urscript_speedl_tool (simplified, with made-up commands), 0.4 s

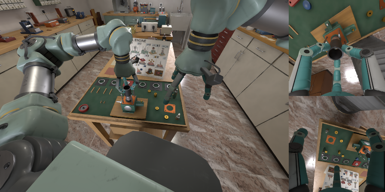R 136 243 251, 0 100 0, -93 0 37, 142, tips 0 -82 147, 71 41 147, -71 41 147. L -88 342 376, 0 100 1, 99 0 -11, 36, tips 0 22 146, 24 -13 146, -26 -14 146. Base. Head 22 47. Camera 535, 0 74 68, 100 0 0

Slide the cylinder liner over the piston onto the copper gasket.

right: speedl(in_tool([0.000, 0.000, 0.000, 0.00, 0.00, 0.00]), a=5)
right: rq_move(0)
right: set_thumb([0.000, 0.000, 0.000])
right: set_index([0.000, 0.000, 0.000])
right: set_middle([0.000, 0.000, 0.000])
left: speedl(in_tool([-0.002, -0.001, 0.019, 0.00, 0.00, 0.00]), a=5)
left: rq_move(216)
left: set_thumb([0.000, 0.000, 0.000])
left: set_index([0.000, 0.000, 0.000])
left: set_middle([0.000, 0.000, 0.000])
set_base([0.000, 0.000, 0.000])
set_head([0.00, 0.00])
